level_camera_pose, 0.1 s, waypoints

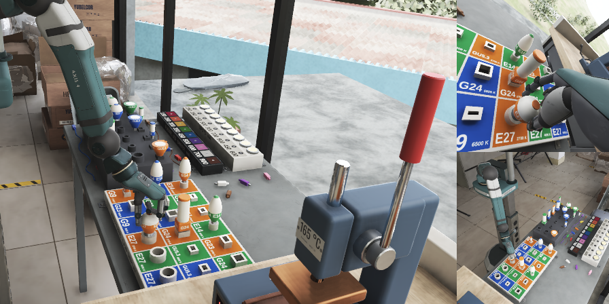R -140 687 1015, 0 100 0, 99 0 -13, 17, tips -4 24 125, 33 67 125, 7 45 70. Base. Camera 787, 4 42 90, 100 -10 0
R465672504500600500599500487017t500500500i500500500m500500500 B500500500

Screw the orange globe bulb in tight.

R465672504500600500599500487005t514510500i493488497m500500499
